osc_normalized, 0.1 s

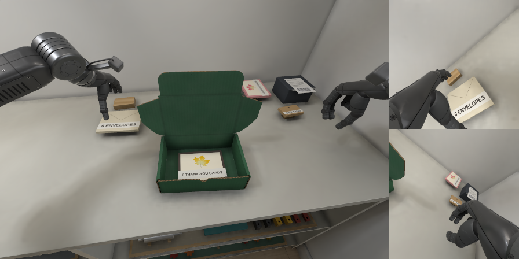R 498 -374 972, -5 0 -100, 99 10 -5, 25, tips 15 27 124, 24 67 125, 6 66 126, -10 40 66, -21 39 60. L 618 267 936, 0 0 -100, -100 -6 0, 96, tips 15 25 116, 21 -119 116, 4 -120 117, -12 -120 114, -28 -116 93. Base. Head 0 36. Camera 158 -1 1274, 71 0 -71, 0 -100 0

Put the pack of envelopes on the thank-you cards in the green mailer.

[0.000, 0.000, 0.000, 0.000, 0.000, 0.000, 0.48, 0.000, 0.000, 0.000, 0.000, 0.000, 0.000, 0.000, 0.000, 0.000, 0.000, 0.000, 0.000, 0.000, 0.000, 0.000, 0.002, 0.000, -0.006, 0.000, 0.000, 0.000, -1.00, 0.000, 0.000, 0.000, 0.000, 0.000, 0.000, 0.000, 0.000, 0.000, 0.000, 0.000, 0.000, 0.000, 0.000, 0.000, 0.000, 0.000, 0.000, 0.000, 0.000]
